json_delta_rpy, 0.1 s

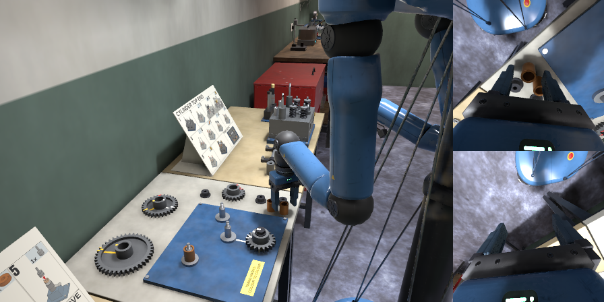R 251 -214 108, 0 0 -100, 0 100 0, 94. L 312 118 37, 0 0 -100, 34 94 0, 58. Base. Camera -303 866 697, 70 -57 -43, -65 -76 -4

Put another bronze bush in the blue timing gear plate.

{"left": {"position": {"x": -0.2, "y": 0.3, "z": -4.3}}}
